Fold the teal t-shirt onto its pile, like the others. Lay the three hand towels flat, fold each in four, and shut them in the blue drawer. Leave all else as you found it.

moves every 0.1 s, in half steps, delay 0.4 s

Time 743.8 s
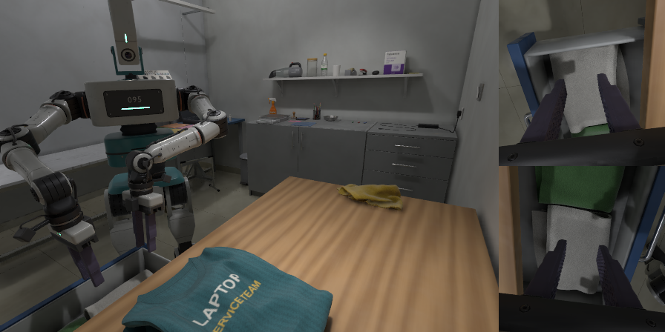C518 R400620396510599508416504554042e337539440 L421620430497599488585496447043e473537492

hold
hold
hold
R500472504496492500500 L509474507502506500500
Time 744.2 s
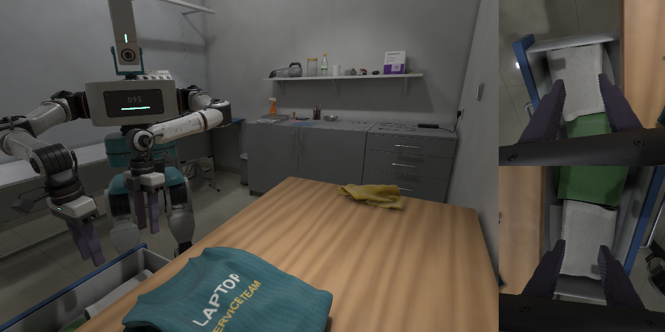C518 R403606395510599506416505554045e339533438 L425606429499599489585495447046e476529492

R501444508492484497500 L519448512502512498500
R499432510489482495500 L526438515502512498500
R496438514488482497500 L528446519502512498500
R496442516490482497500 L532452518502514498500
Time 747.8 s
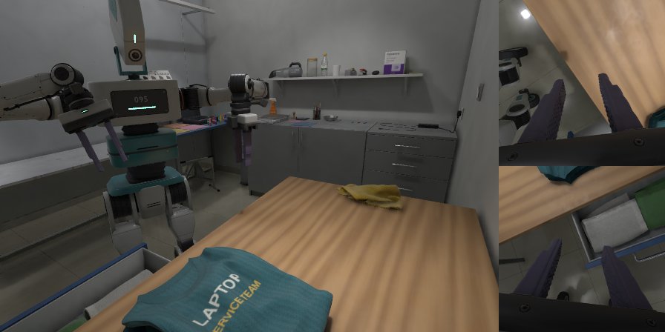C518 R408557435539591484416527453055e308516434 L497572481500600500556500417046e513514551

B500500577
B500500579
B500500581
L500500502 B500500582
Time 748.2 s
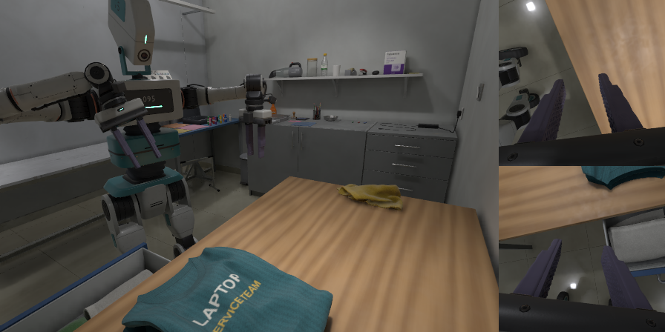C518 R434557445542591493429527435055e340516420 L510572511500600500574500432046e509515585

B500500582
B500500581
B500500579
B500500577
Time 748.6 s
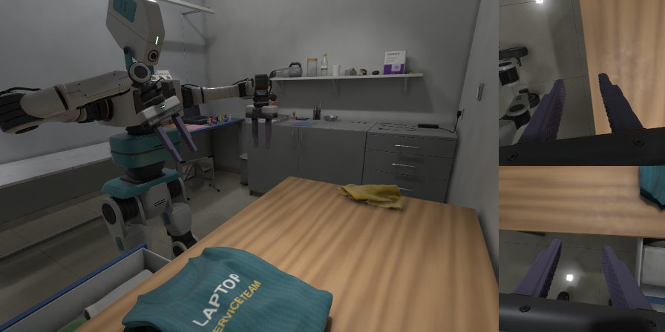C518 R456557459542591502445527421055e365516415 L515572539500600500586500450046e500515608

B500500574
B500500570
B500500566
L500500498 B500500561
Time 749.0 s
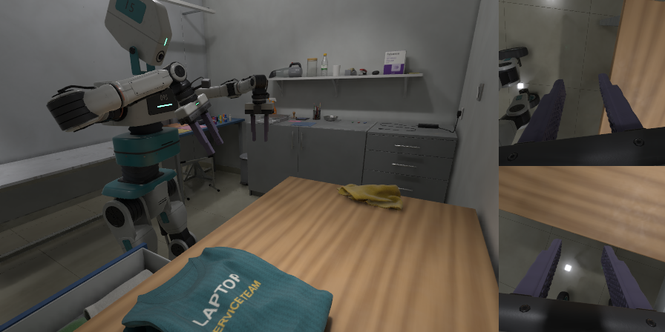C518 R477557483540591514469527409055e407516416 L513572577500600500597500475046e476515642

B500500554
B500500548
R498500498 B500500542
B500500534
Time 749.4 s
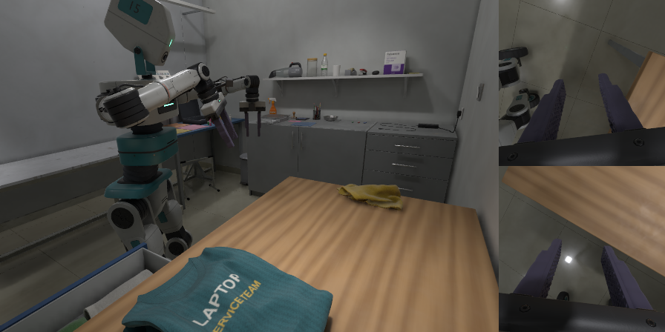C518 R489557504536591521488527405055e433516424 L504572603500600500600500496046e455515659

B500500526
L502500498 B500500519
R500500498 B500500512
L500500498 B502500504
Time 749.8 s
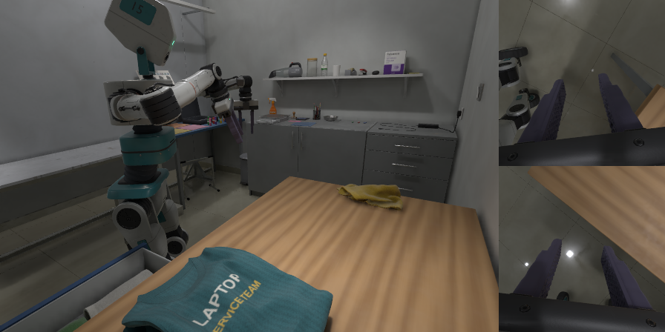C518 R493557517534591525500527404055e446516431 L497572618500600500600500507046e443515667

B511500500
B527500499
L506502501 B542500500
B551500500
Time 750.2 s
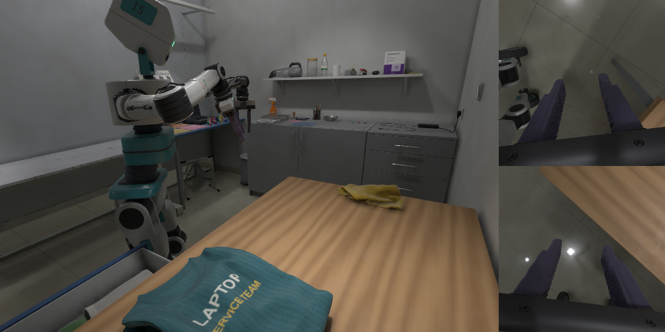C518 R495557523532591527505527404055e453516435 L494572623500600500599500513046e436515670

B553500500
B548500500
B538500501
L498500500500502500500 B524500501
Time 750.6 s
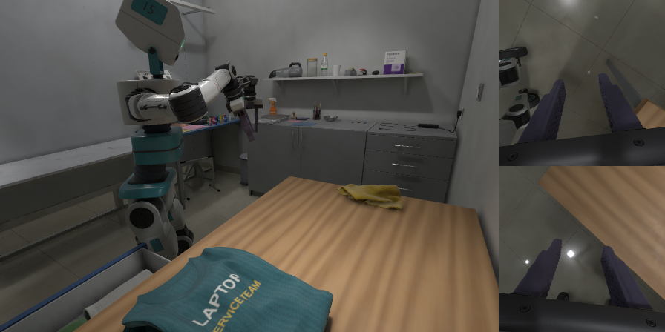C518 R508557524533591527504527404055e463516436 L507572624500600500599500512046e446515671

L496498500 B509500498
B504500491
B508500479
R502500498 B517500465
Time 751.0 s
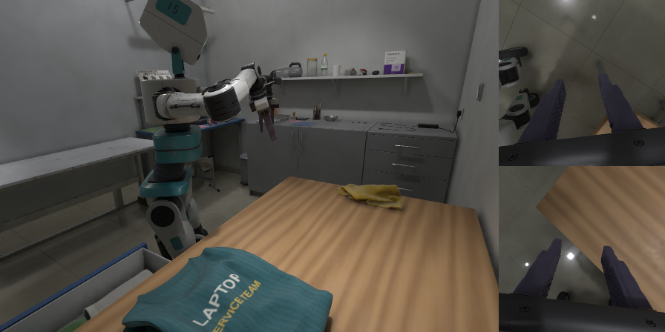C518 R529557527532591527504527404055e487516438 L528572627500600500599500512046e469515673

L506504499 B524499452
R502502496 B530498443
L500500496 B534498435
B536498430
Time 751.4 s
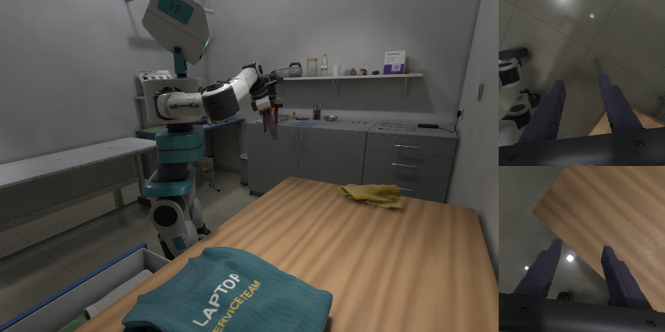C518 R529557522534591526500527404055e485516436 L533572622500600500600500507046e475515672

B537498427
B537497426
B536497428
B533498434
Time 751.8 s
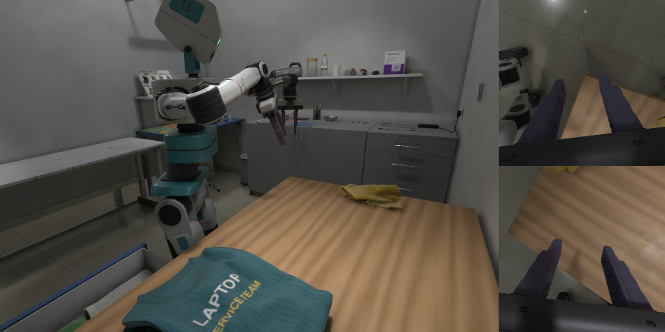C518 R535557501538591519483527405055e476516426 L557572599500600500599500489046e507515660

B530499441
B525499450
B519499462
B513499475
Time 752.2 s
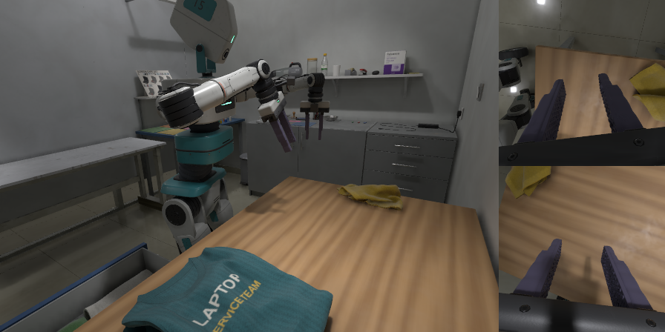C518 R537557475541591511462527412055e463516415 L580572565500600500594500467046e545515636

L500498504 B506500488
R502498504
hold
hold
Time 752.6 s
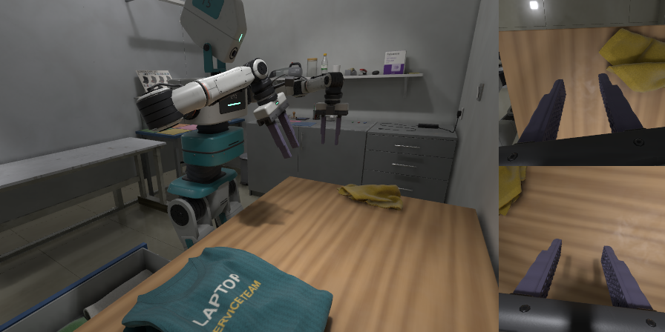C518 R535557458542591505450528418055e451516409 L591572541500600501589500454046e570515613

L500500500
Le500494500
hold
hold
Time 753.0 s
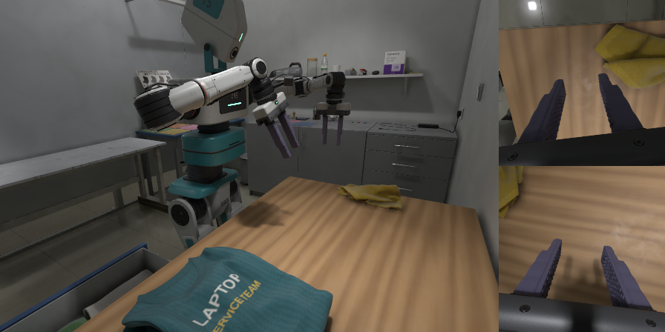C518 R535557458542591504449527418055e451516409 L591572541500600500589500453046e570515612

hold
hold
L519536494498502498500
L538572486498504498500
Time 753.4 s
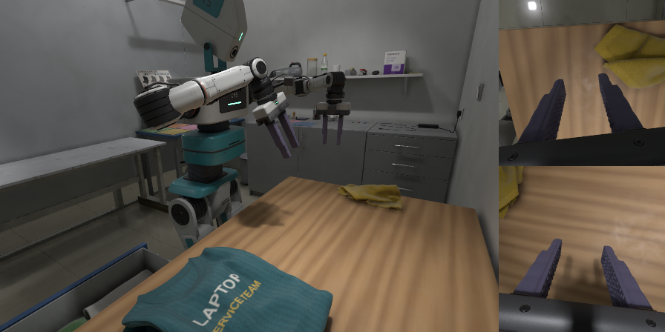C518 R535557458542591504449527418055e451515409 L591572541500600500588500453046e570514613

L542586485498506498500
L540580487498506496497
L535574490497506496500
L529568489497506496500
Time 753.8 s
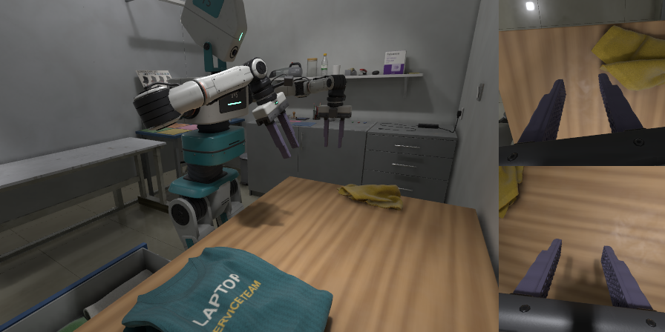C518 R535557458542591504449527418055e451515409 L594577540501600500588499453046e570515612

L525562491497506496500e501518490
L519558492498504496500
L513554493498502498500
L510550497
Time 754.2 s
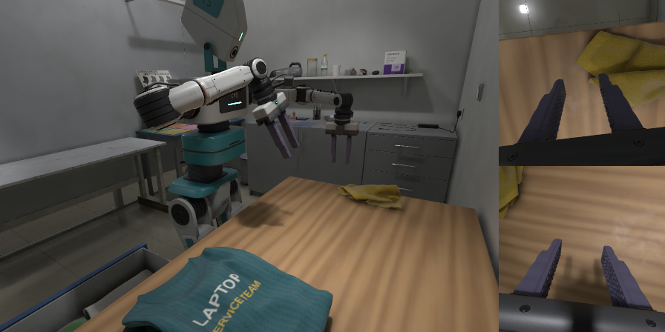C518 R535557458542591504449527418055e451515409 L602595538503600498586497449046e571523608

L508546499
L506542497
L504536497
L502532498
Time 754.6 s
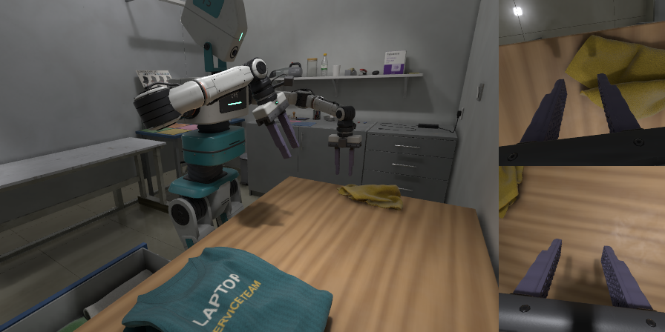C518 R535557458542591504449527418055e451515409 L606607536504600497584495446043e571528605

L502518500
hold
L500500500
hold
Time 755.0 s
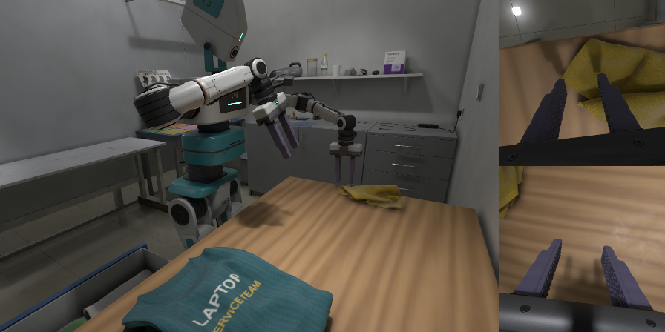C518 R535557458542591504449527418055e451515409 L607616536504600497584495447043e571532603

L500502500
L500508500
L502516500
L502518498
L502518498
L502518498
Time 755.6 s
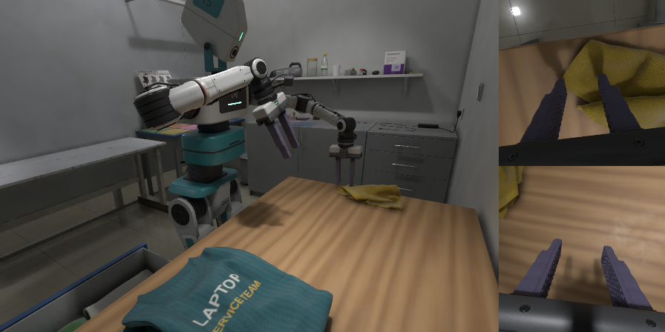C518 R535557458542591504449527418055e451515409 L607618536504600497584495447043e571534603

L502518500
L502512500
hold
hold
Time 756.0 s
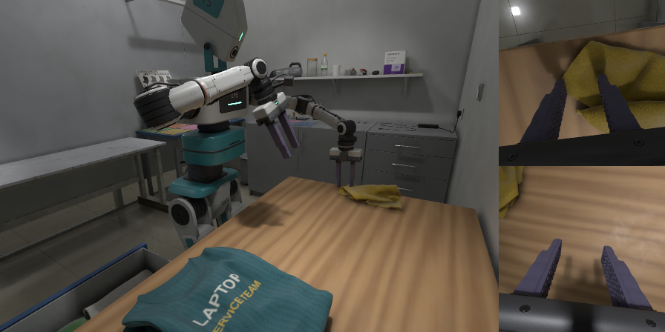C518 R535557458542591504449527418055e451515409 L608621536504600497584495446043e571535602

hold
L502506500500502498494
L504508498500502498490
L504508498
L504506498500500500490
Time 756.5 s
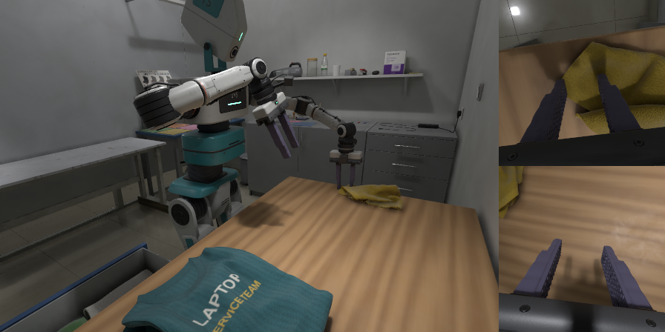C518 R535557458542591504449527418055e451515409 L608624535504600497584495446043e571536601

L504508498500500500490
L504506498500500498490
L504506497
L506506497498500498490
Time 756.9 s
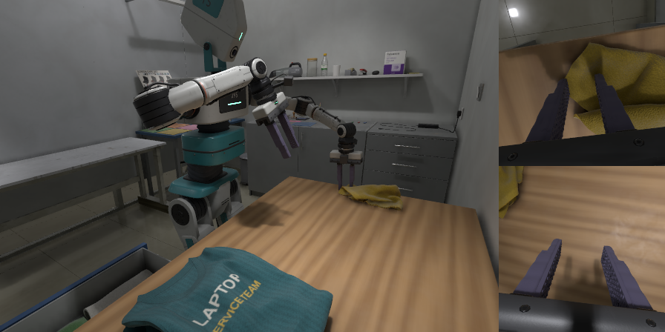C518 R535557458542591504449527418055e451515409 L609624535506600497584493446034e571536601

L504506498498500498492
L504506498498500498490
L502508498498500498495
L502506498498500496493
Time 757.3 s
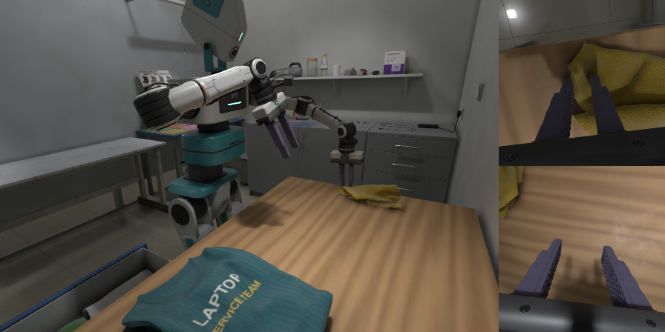C518 R535557458542591504449527418055e451515409 L610624534507600496584492446023e571536600

L504506498497500496494
L504506498497500496500
L504506498497500496500
L504508498
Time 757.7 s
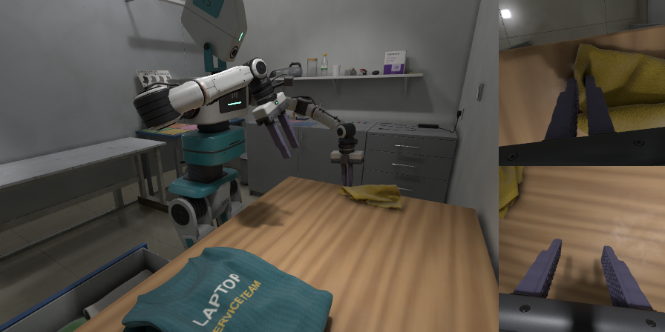C518 R535557458542591504449527418055e451515409 L611624534510599494583489446006e571536601

L504506498500500498490
L502506500
L500506500500500500500
hold
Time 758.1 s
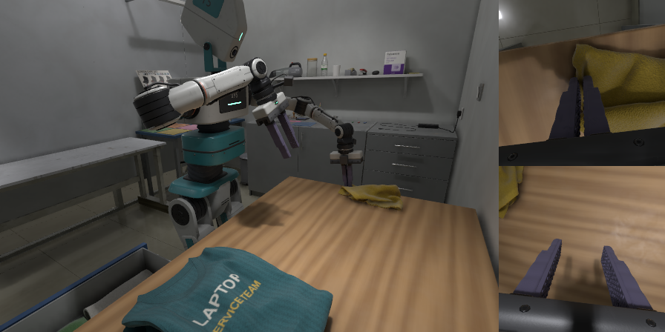C518 R535557458542591504449527418055e451515409 L611624533513599492583485446006e570536603

hold
hold
hold
R500500500498496498500 L502492498e502486500
R500498500498492496500 L502476496498500498500e503482504
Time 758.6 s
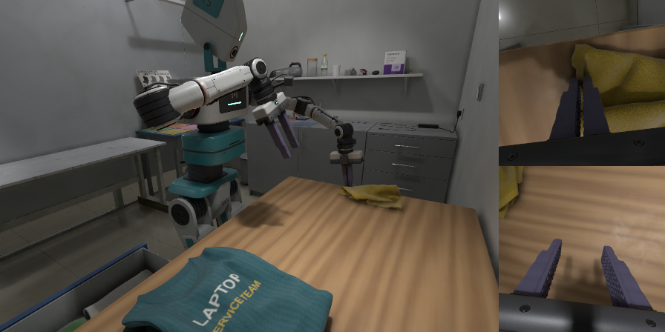C518 R535557458542591504449527418055e451515409 L612624533514599492583484446005e570537603

R500498500499490494500 L503462494
R500496500499490494500 L501458492496500498500
R500496500497490494500 L503454490496498498500
R500496500497490494500 L503454488498498498500
R500498500499490494500 L503452488498500498500
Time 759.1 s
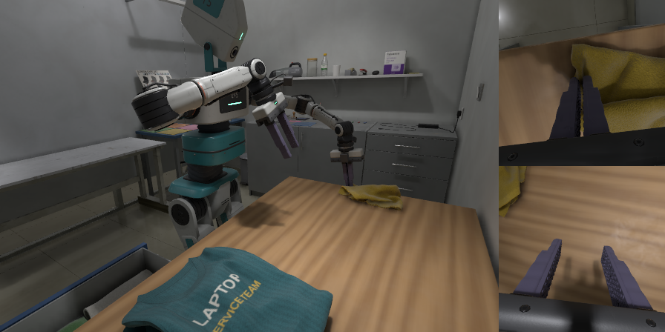C518 R535557458544590505453528416055e450516409 L612620532514599491583483446005e571534603

R500498500499490494500 L504450486498500498500
R500496502499490492500 L506448485497500496500
R500496502497490492500 L506444483495500493500
R500496502497490490500 L508440481495500491500
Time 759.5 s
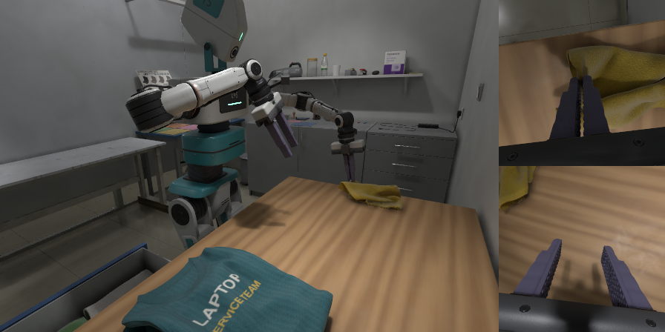C518 R535556458548588507461528412055e447516408 L613610530516598489583481447005e571531605

R502496502497490490500 L511438477495500491500e502472496
R502496502497490490500 L509436475495500493500e503470492
R500496502497490492500 L509432473495500493500e503470488
R500496502499490492500 L510430471495500491500
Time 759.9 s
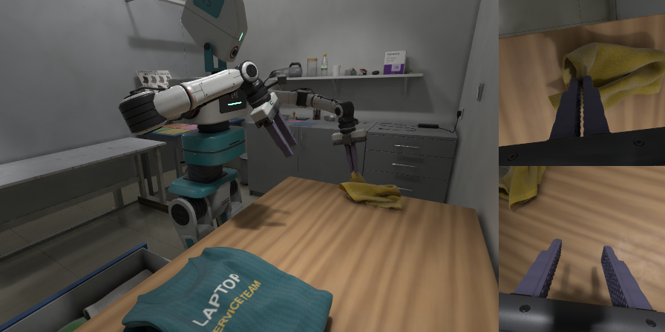C518 R535555458552585510470529409055e443517408 L614598527520597487582476448005e572527605

R502496502499488490500 L510428471495500491500
R502496500497488490500 L510428471493500491500
R500494502497490490500 L510428471493500491500
R500494502497490490500 L507428473495500493500
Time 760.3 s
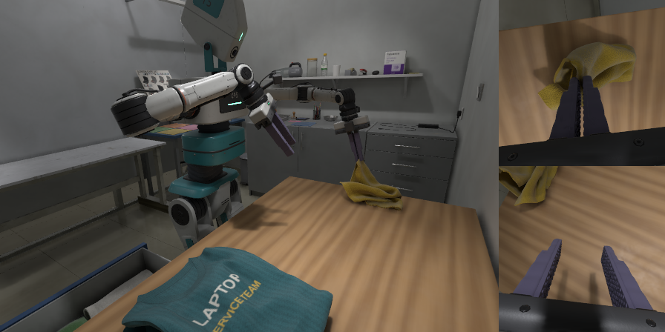C518 R535554459557581512479529407055e438518408 L616584521525595483580469449005e572521603

R502494502497490490500 L503424472495500493500
R504494500497490490500 L501424472495500491500
R504494502497490490500 L501424472493500489500e498464482
R502494502495492487500 L501420472493500489500e496460481
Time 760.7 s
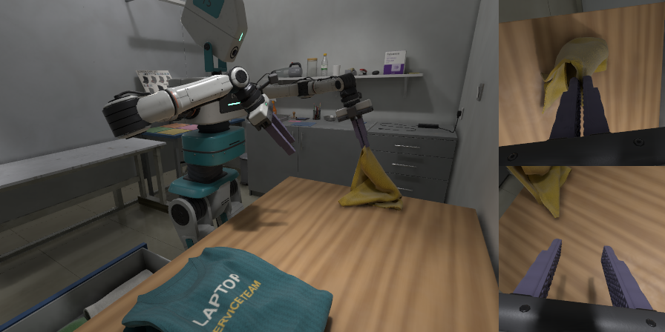C518 R535553459563576516491528405055e432520408 L618566514532592478578462451005e572514599

R504494502495492487500 L501416472493498491500
R504494502497490488500 L500416470493498491500
R506492503497490488500 L500416470493500491500
R506490503495492487500 L498416469493500491500
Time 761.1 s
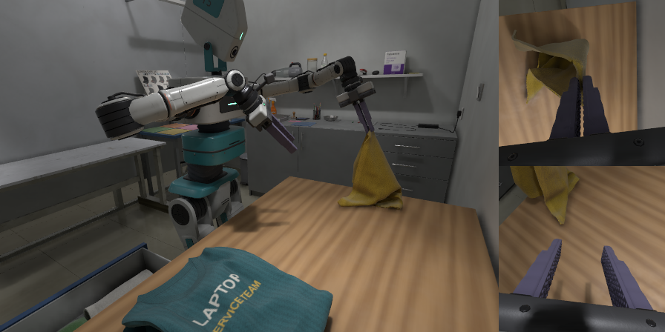C518 R536552460567571519499527404055e429520408 L618551509537590475576455452005e572508596

R505490505495492487500 L497414471493500489500
R505492505495492487500 L496418469493500489500e485458472
R508492503495492487500 L494422469493498491500
R508492503495490487500 L492426469493498491500
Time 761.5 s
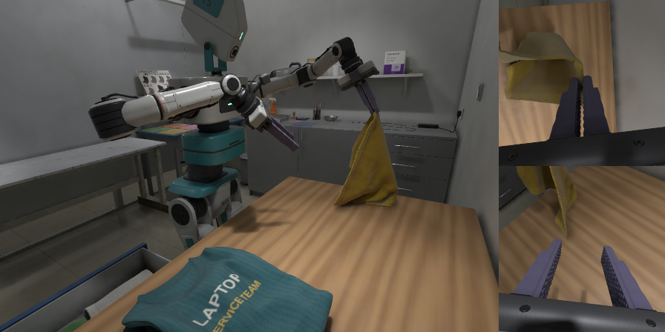C518 R537550460573565522508524403055e425521409 L618532502543586471573449455005e571501591

R507490505497490488500 L489430471493500491500
R507490505495492487500 L487436470495500491500
R508490503495492487503 L486440468495498491500
R509490505496492485500 L484442466495498491500
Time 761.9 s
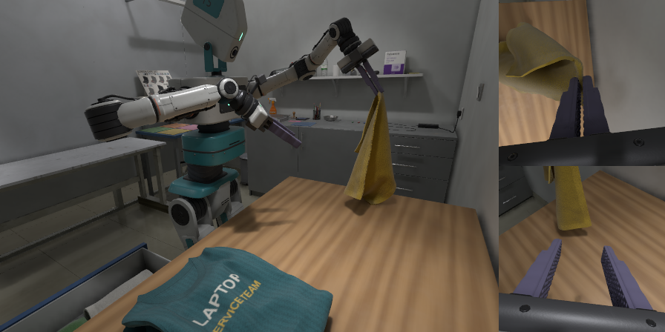C518 R539548461577559524516519403055e422521409 L617515496548581468570442458005e568492584

R512488503496492485500 L482444466497500492500
R511488505494492485500 L480446465497500492500
R511488505494492485500 L480450465495498493500
R513488506496492485500 L480452463495498493500e470470466
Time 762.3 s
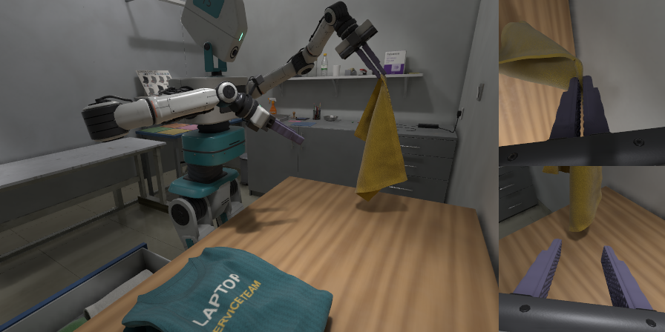C518 R541546462581551528525513404055e419522410 L614499488554577465566436461005e563484575

R516486504496494485500 L478454463497500492500
R513486506496492485500 L474456463497500492500
R513488506495492487503 L476462465495498493500
R510492503497496492500 L487476478497498496500
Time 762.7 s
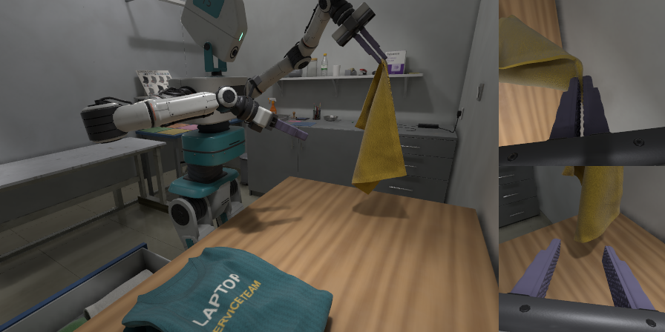C518 R543543463584544531531507405058e419522410 L610489481557574463564432463005e558480569

hold
L500500500
L500500500
hold
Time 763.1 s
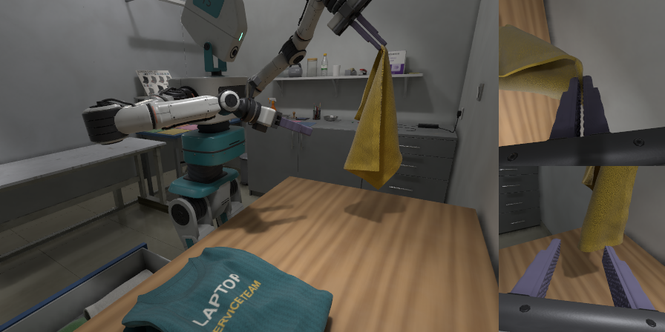C518 R546541464587537534537500407058e420523410 L605481473561570462561428465005e551475561

hold
hold
hold
L502500500
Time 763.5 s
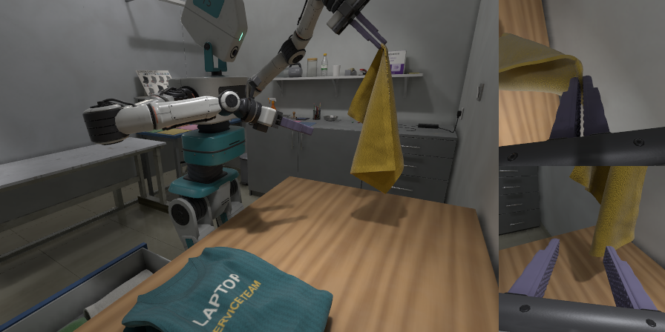C518 R546540464587536534537500407061e420523410 L605480473561570462560428465005e550474560

hold
hold
hold
hold
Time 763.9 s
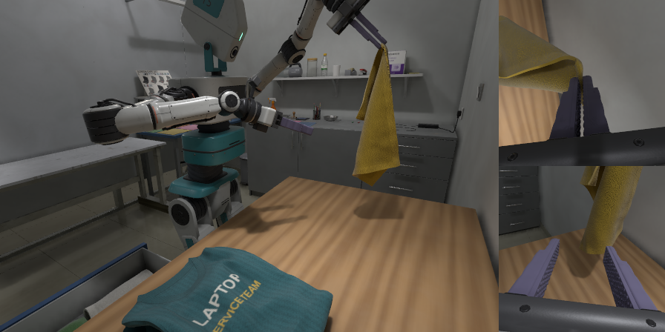C518 R546540464587536534536500407061e420523410 L605480473561570462560428465005e550474560

hold
hold
hold
hold
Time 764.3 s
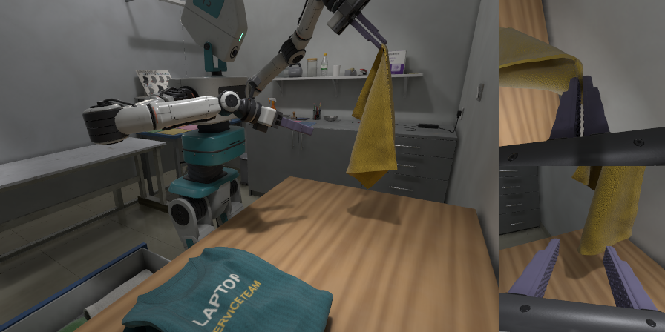C518 R546540464587536534536500407061e420523410 L605480473561570462560428465005e550474560

hold
hold
hold
hold
